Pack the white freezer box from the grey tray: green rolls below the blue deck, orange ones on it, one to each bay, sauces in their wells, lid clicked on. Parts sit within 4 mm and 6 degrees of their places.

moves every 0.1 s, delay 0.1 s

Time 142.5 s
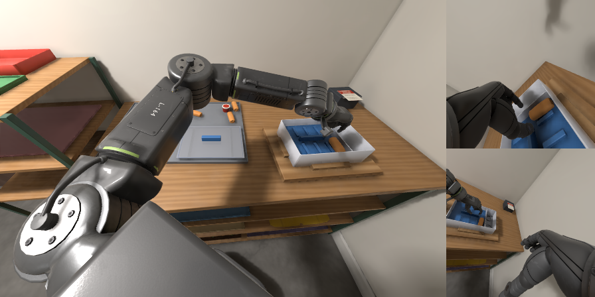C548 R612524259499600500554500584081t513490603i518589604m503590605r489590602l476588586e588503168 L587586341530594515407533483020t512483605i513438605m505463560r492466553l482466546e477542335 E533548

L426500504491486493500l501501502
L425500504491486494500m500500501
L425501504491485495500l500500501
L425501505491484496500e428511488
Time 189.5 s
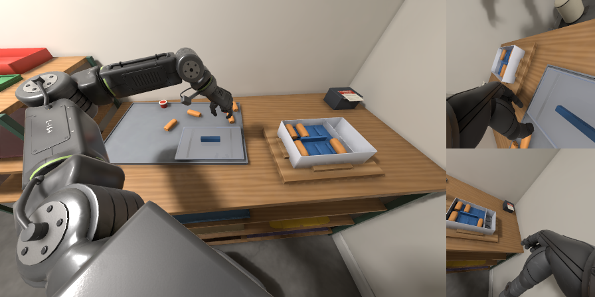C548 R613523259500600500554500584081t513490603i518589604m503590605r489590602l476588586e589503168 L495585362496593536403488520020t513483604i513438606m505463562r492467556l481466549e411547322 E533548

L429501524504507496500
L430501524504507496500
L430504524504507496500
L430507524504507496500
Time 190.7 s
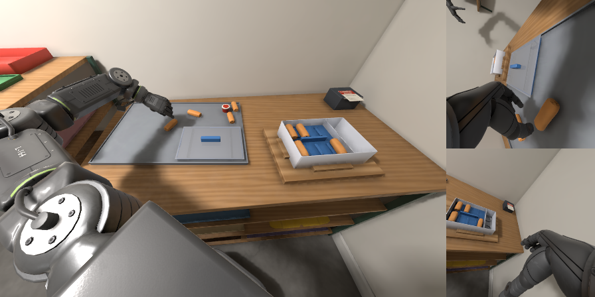C548 R613523259500600500554500584081t513490603i518589604m503590605r489590602l476588586e589503169 L439602384521587545409500542020t513483604i513438606m505463562r492467556l482467550e394557305 E533548

hold
hold
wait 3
L502499498
L503499498
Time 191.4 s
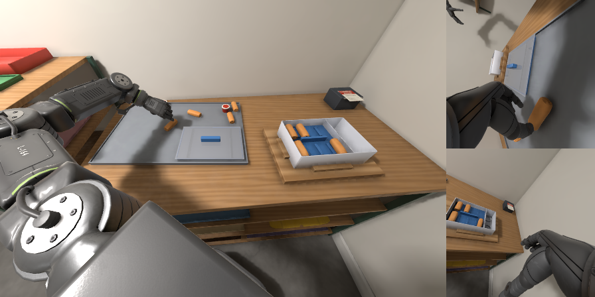C548 R613523259500600500554500584081t513490603i518589604m503590605r489590602l476588586e589503169 L438605384521587545409500543020t513483604i513438606m505463562r492467556l482467550e394557305 E533548

hold
hold
hold
L499507500501500500500t500501500i500499500
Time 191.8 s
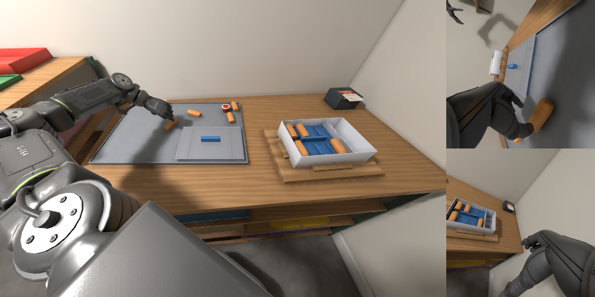C548 R613523259500600500554500584081t513490603i518589604m503590605r489590602l476588586e589503169 L438605383521587545409500543020t513483604i513438606m505463562r492467556l482467550e394557305 E533548

L498515500t500502500i500498500
L498521500
L499520500
L500514499
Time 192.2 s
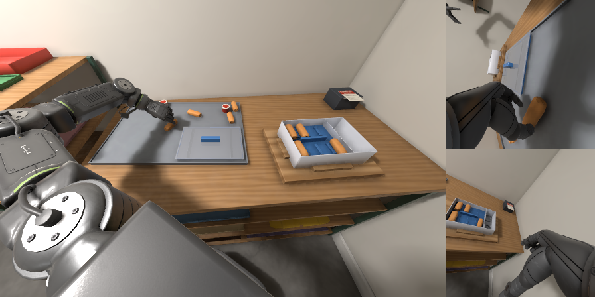C548 R613523259500600500554500584081t513490603i518589604m503590605r489590602l476588586e589503169 L438610384521587545410500543022t513485604i513437606m505463562r492467556l482467550e394557305 E533548

hold
hold
hold
hold
Lt500494500i500506500
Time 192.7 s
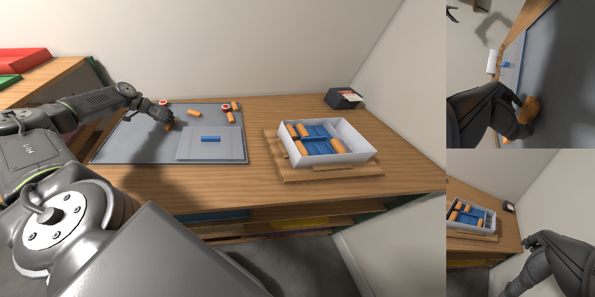C548 R613523259500600500554500584081t513490603i518589604m503590605r489590602l476588586e589503169 L438613384521586546409500543023t513485604i513436606m505463562r492467556l482467550e395558306 E533548

Lt500488500i500512500
Lt500488500i500512500
Lt500497499i500504499
Lt501494498i502508497m500500498r500499498l500500499
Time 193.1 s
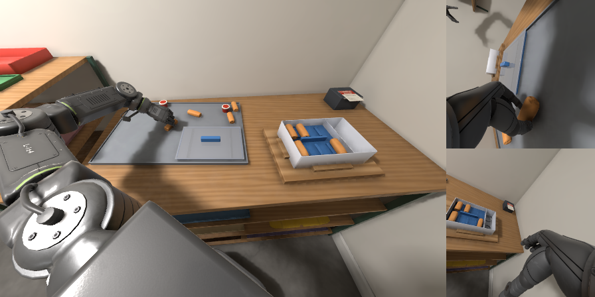C548 R613523259500600500554500584081t513490603i518589604m503590605r489590602l476588586e589503169 L438613384521586546409500543014t512479605i512442607m505463562r492467556l482467550e395558306 E533548

Lt501489497i502512496m500500497r500500497l500500498
L500492499t501488497
L501478499t501486497i501512497m500500497r500500498l501500498
L509464496500498500500r500500498l501499498
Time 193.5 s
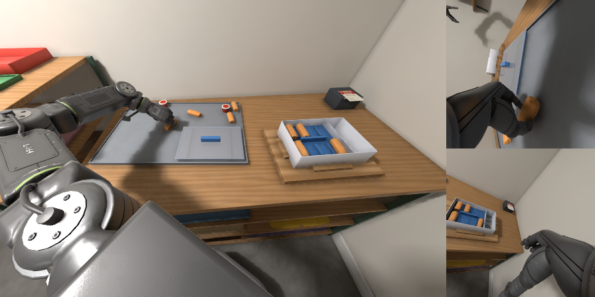C548 R613523259500600500554500584081t513490603i518589604m503590605r489590602l476588586e589503168 L438612384521586546409500543013t513479605i513444605m505463559r492467553l482467548e395558306 E533548

L522454491500496500500m500500497r500500498
L537452486500495500500r500500498l500500498
L548455482500494500500
L556461480500494499500t501488497m500500498r500500498l500500498
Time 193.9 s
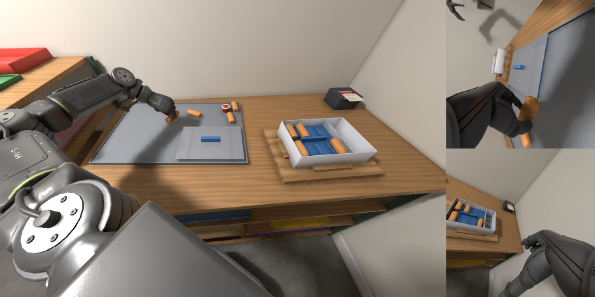C548 R613523259500600500554500584081t513490603i518589604m503590605r489590602l476588586e589503169 L446598381519587546408499539013t513479605i512443605m505463556r492466551l482466545e393557303 E533548

L560468478500494499500
L563473477500495499500
L565478476500495499500m500499498r500499498l500499499
L566484475500494499500
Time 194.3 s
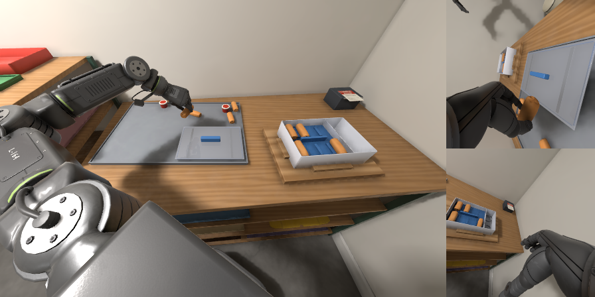C548 R613523259500600500554500584081t513490603i518589604m503590605r489590602l476588586e589502169 L465587375515587548405499532013t513479605i512443605m505463554r492466549l482466544e393556304 E533548

L567490475500494499500
L568495475500494499500
L568497475500494499500e528491529
L569499475500494499500e533487532
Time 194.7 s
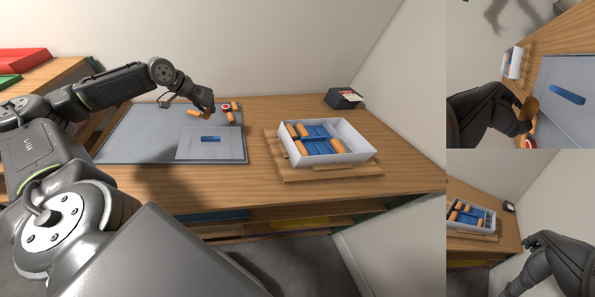C548 R613523259500600500554500584081t513490603i518589604m503590605r489590602l476588586e589503169 L488584367512587549403499525014t513479605i512443605m505462553r492466548l482465543e399554311 E533548

L568499475500494499500e539486534
L568499475501494499500
L568499475501494499500
L568499475500494499500
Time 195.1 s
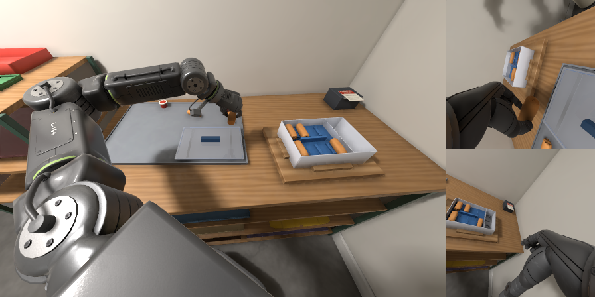C548 R613523259500600500554500584081t513490603i518589604m503590605r489590602l476588586e588503169 L510584359508587549402500518014t513479605i512443605m505462553r492466548l482465543e411550322 E533548

L568500475500494499500
L568500475500494500500e567486526
L568500475500494500500
L568499476501494500500t499488497r500499499
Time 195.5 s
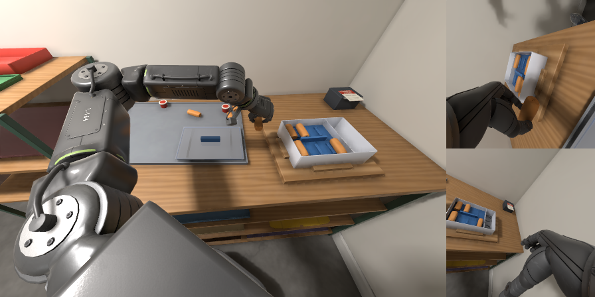C548 R613523259500600500554500584081t513490603i518589604m503590605r489590602l476588586e588502168 L533584351505587549401500511014t513479605i512443605m505462553r492466548l482465543e430546333 E533548

L568499476501494499500
L568500476501494499500
L568500476500494499500e578494498
L567501476500494500500e576495492
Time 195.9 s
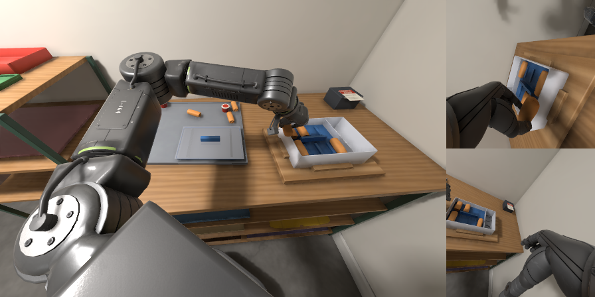C548 R613523259500600500554500584081t513490603i518589604m503590605r489590602l476588586e588502168 L555583343502587550400500504013t511479605i512443606m505462553r492465547l482465543e455542337 E533548

L565503477500493500500e575496486
L554509480501493500500t502488497r499499500
L537516486501494499500
L519517493501495499500
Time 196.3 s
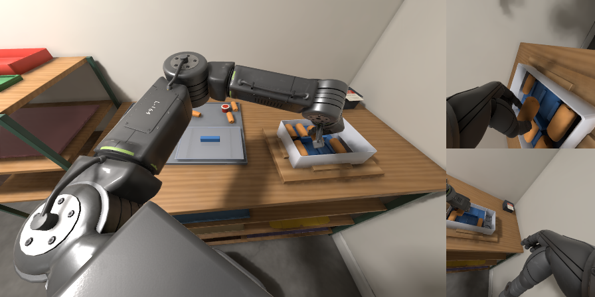C548 R612523259500600500554500584081t513490603i518589604m503590605r489590602l476588586e588503168 L575586336497587550400499496013t512479605i512443606m505462553r491464547l482465543e479541334 E533548

L507512498
hold
hold
hold
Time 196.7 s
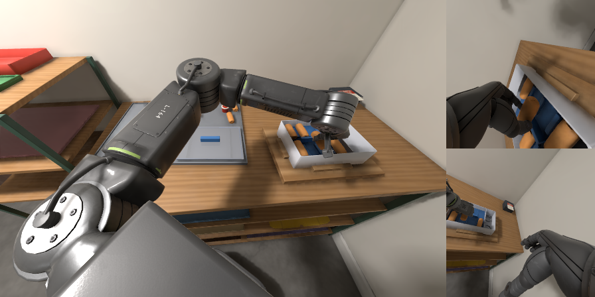C548 R612523259500600500554500584081t513490603i518589604m503590605r489590602l476588586e588503168 L579589335496587550400500493013t512479605i512443606m505462553r491464547l482465543e485544332 E533548

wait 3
L497500501
L496500501
hold
hold
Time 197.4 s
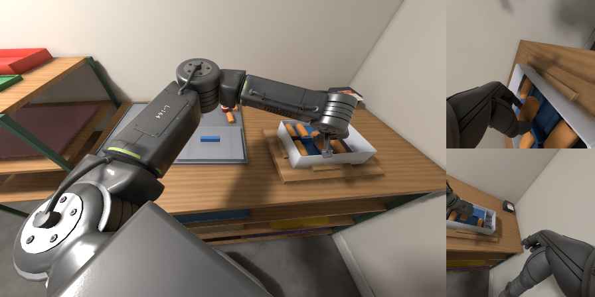C548 R612523259500600500554500584081t513490603i518589604m503590605r489590602l476588586e588503168 L579590335496587550400500493013t512479605i512443606m505462553r491464547l482465543e485544332 E533548

hold
L499505500
L499512500
L498520500
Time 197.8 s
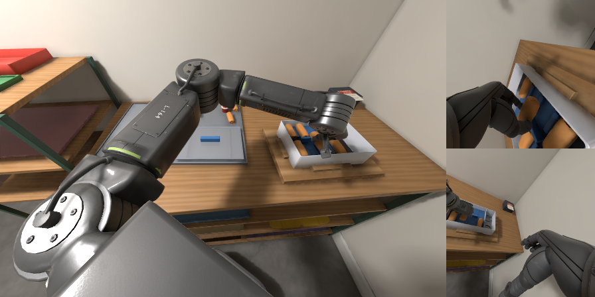C548 R612523259500600500554500584081t513490603i518589604m503590605r489590602l476588586e588503168 L579591335496587550400500493013t512479605i512443606m505462553r491464547l482465543e485544332 E533548

L498523500
L498521500
L498516499
L499509499
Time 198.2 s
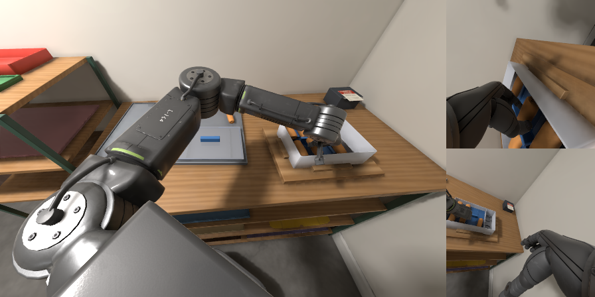C548 R612523259500600500554500584081t513490603i518589604m503590605r489590602l476588586e588503168 L578598335496587550400500493013t512479605i512443606m505462553r491464547l482465543e485548333 E533548

hold
L499501500
hold
hold
hold
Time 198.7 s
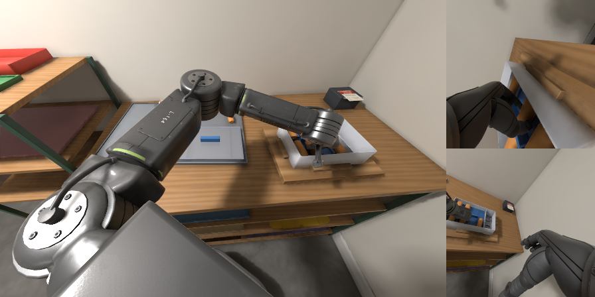C548 R612523259500600500554500584081t513490603i518589604m503590605r489590602l476588586e588503168 L578600335496587550400500493013t512479605i512443606m505462553r491464547l482465543e485550333 E533548

Lt500494499i501507499
Lt500499500i500501500
Lt500501500i500499500
Lt500502500i500499500
Lt500502500i500498500
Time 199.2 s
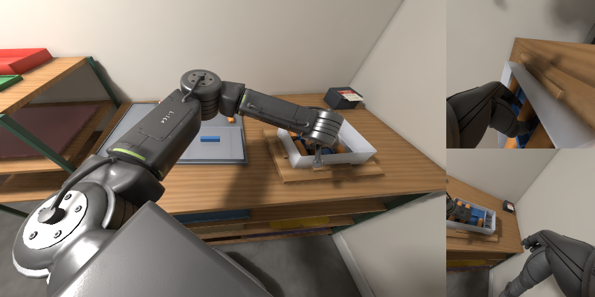C548 R612523259500600500554500584081t513490603i518589604m503590605r489590602l476588586e588503168 L578600335496587550400500493016t512480605i512442606m505462553r491464547l482465543e485550333 E533548

Lt500503500i500497500
hold
Lm500501504r500501504l500501503
Lm500502506r500501503
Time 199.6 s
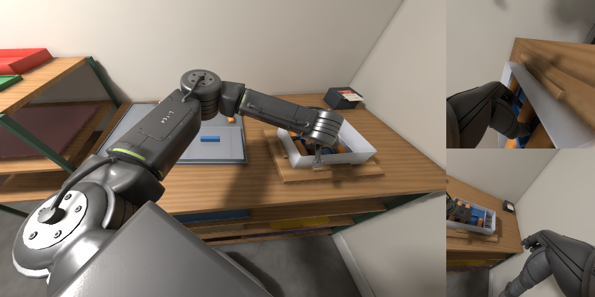C548 R612523259500600500554500584081t513490603i518589604m503590605r489590602l476588586e588503168 L578600335496587550400500493020t512483605i512439606m505462553r491464547l482465543e485550333 E533548

Lt501500500m500501506r500502505l501502503
L498493499m500500505r500501504l501501504
L498482500499499500500m500499503r500501504
L490473505498495500500m500500502r500500502e493484501
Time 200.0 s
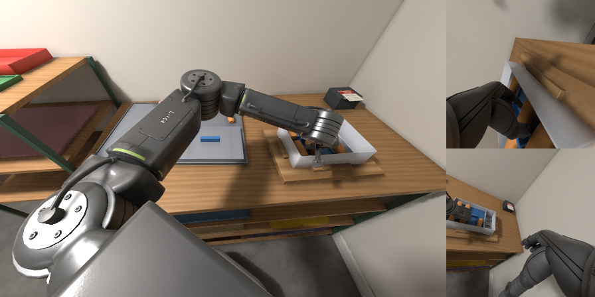C548 R612523259500600500554500584081t513490603i518589604m503590605r489590602l476588586e588503168 L578599335496587550400500493020t513483605i512438606m506464560r491466553l482467547e485550333 E533548

L475472515496489499500r500500502l500500501e480483505
L459477525495486499500m500500501e466486509
L447487533495485499500e453494512
L441494537495486499500e448498511
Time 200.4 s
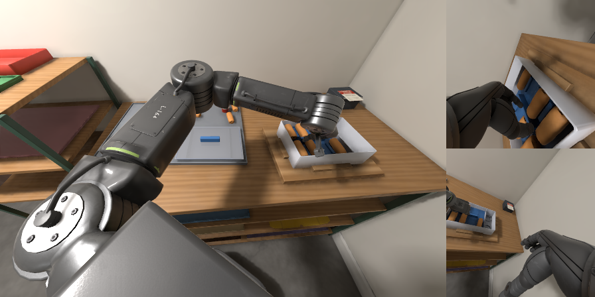C548 R612524259500600500554500584081t513490603i518589604m503590605r489590602l476588586e588503168 L572591339493588547401500484020t513483605i512438606m506464562r491466555l482467550e479545334 E533548

L438498538495486499500
L438499538495486499500
L438499538495486499500
L437500538495486499500
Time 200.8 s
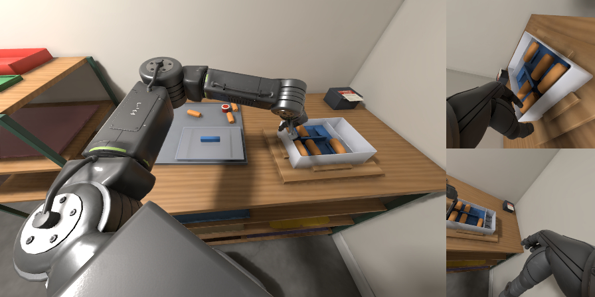C548 R612524259500600500554500584081t513490603i518589604m503590605r489590602l476588586e588503168 L553590351487591540405501468020t513483605i512438606m506463562r491466556l482467550e461545337 E533548

L437500538495486498500e447502495
L437499538495486498500
L438499538495486498500
L438499538496486498500
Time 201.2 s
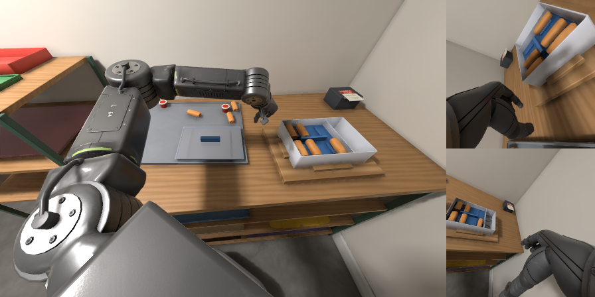C548 R613523259500600500554500584081t513490603i518589604m503590605r489590602l476588586e588503168 L532589364484593532411501454020t513483605i512438606m506463562r491466556l482467550e443546336 E533548

L439499538496486498500
L438499538496486498500
L438499538496486497500e463505485
L438499537496486497500e467504485
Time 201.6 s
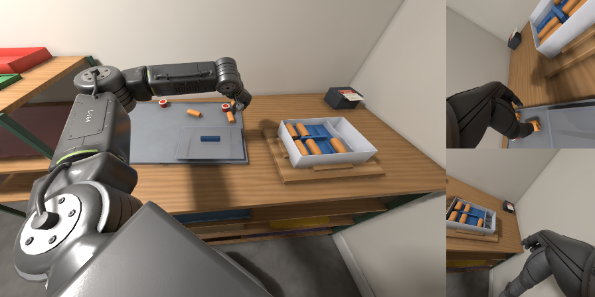C548 R613523259500600500554500584081t513490603i518589604m503590605r489590602l476588586e588502168 L512589377482595524420500440020t513483605i512438606m506463562r491466556l482467550e428548332 E533548

L438499537497486497500e471501485
L438499537497486497500
L439500537497486497500
L439503537497486496500
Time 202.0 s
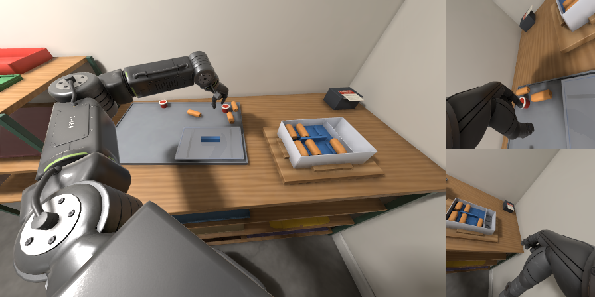C548 R613523259500600500554500584081t513490603i518589604m503590605r489590602l476588586e588503168 L492590389482597517430500428020t513483605i512438606m506463562r491466556l482467550e418550327 E533548

L439509537497486496500
L443518534498486496500
L452528529498486496500
L465534521498487497500
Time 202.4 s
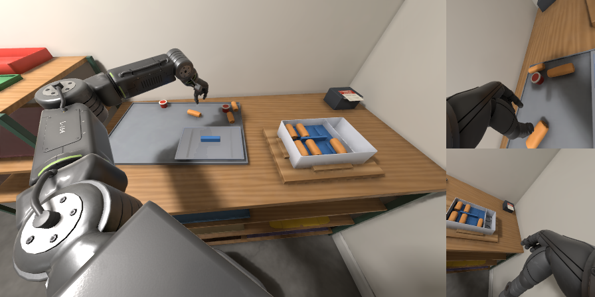C548 R613523259500600500554500584081t513490603i518589604m503590605r489590602l476588586e589503168 L472592402485598511443500418020t513483605i512438606m506463562r491466556l482467550e413552324 E533548

L480533512499490497500
L491524504500493498500
L497513500500496499500
hold
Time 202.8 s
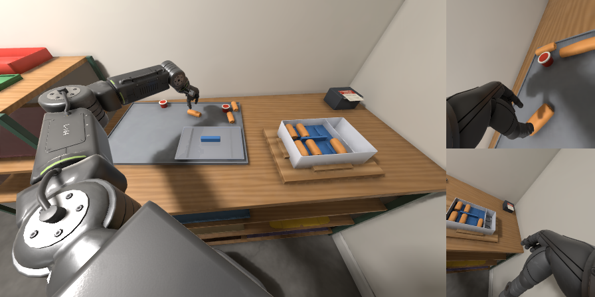C548 R613523259500600500554500584081t513490603i518589604m503590605r489590602l476588586e589503168 L463603407488599507453500411020t513483605i512438606m506463562r491466556l482467550e412555324 E533548

hold
L501500499
hold
hold
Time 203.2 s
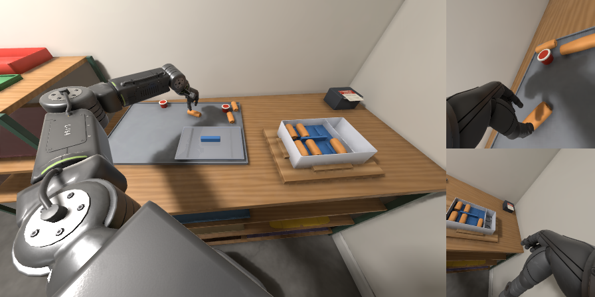C548 R613523259500600500554500584081t513490603i518589604m503590605r489590602l476588586e589503168 L463605407488599506455500411020t513483605i512438606m506463562r491466556l482467550e412555324 E533548

L500499499
L501499498
L501498498
hold
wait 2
